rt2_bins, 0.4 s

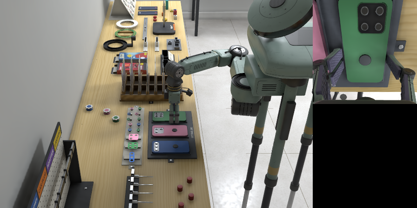R 514 -179 29, 0 0 -100, -1 -100 0, 87. Base. Camera 591 1365 1120, 0 -83 -55, -100 0 -1

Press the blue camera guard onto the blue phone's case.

0 136 141 147 128 128 128 70 128 128 128
